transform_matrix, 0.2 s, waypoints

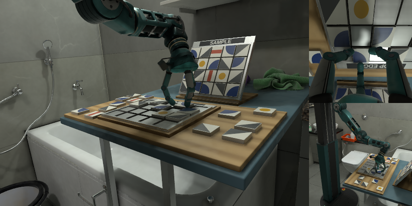R 536 -22 48, -2 0 -100, 38 92 -1, 43, tips 0 -27 153, 28 16 153, -25 15 151. Base. Camera 43 -473 211, 62 75 -24, 75 -65 -8
matrix: -0.923 0.385 -0.016 0.536 0.385 0.923 -0.004 -0.022 0.013 -0.010 -1.000 0.048; gripper: 0.043; thumb: 0.000 -0.027 0.153; index: 0.028 0.016 0.153; middle: -0.025 0.015 0.151
base: 0.000 0.000 0.000

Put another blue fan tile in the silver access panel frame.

matrix: -0.923 0.384 -0.017 0.536 0.384 0.923 -0.004 -0.022 0.014 -0.010 -1.000 0.047; gripper: 0.040; thumb: 0.000 -0.029 0.152; index: 0.026 0.015 0.152; middle: -0.027 0.016 0.152
